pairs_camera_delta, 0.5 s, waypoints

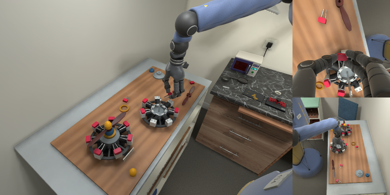R 131 -27 864, -4 75 67, 52 58 -62, 20, tips 0 -22 176, 15 21 178, -15 19 178. Base. Camera 672, 4 -75 -66

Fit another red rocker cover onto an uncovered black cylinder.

position x=+0 y=+20 z=-4 rotation rx=-0.3 ry=-7.6 rz=-6.8 grip=-15 thumb thumb_x=+0 thumb_y=+8 thumb_z=-3 index index_x=+0 index_y=-7 index_z=-2 middle middle_x=+0 middle_y=-6 middle_z=-2 | base forward=+0 left=+0 turn_left=+0.0
